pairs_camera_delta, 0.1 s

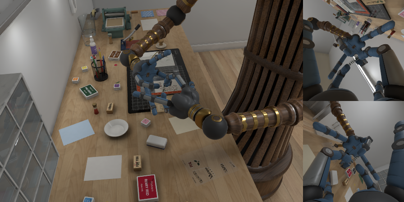R 46 -60 1002, 56 52 -65, -81 18 -56, 24, tips 0 -22 163, 141 0 161, 0 22 162, -141 0 162. L 51 -56 994, -56 -50 66, -16 85 50, 41, tips 0 32 163, 141 0 162, 0 -29 163, -141 0 162. Base. Camera 809, -5 -77 -64

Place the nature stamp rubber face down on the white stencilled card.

R: position x=+3 y=+1 z=-2 rotation rx=-0.4 ry=+0.3 rz=+0.0 grip=+1 thumb thumb_x=+0 thumb_y=+0 thumb_z=+0 index index_x=+0 index_y=+0 index_z=+0 middle middle_x=+0 middle_y=+0 middle_z=+0 ring ring_x=-3 ring_y=+0 ring_z=-2 | L: position x=-2 y=-4 z=+4 rotation rx=+0.5 ry=-0.6 rz=+0.1 grip=-2 thumb thumb_x=+0 thumb_y=-1 thumb_z=-1 index index_x=+0 index_y=+0 index_z=+0 middle middle_x=+0 middle_y=+1 middle_z=-1 ring ring_x=-2 ring_y=+0 ring_z=-1 | base forward=+0 left=+0 turn_left=+0.0
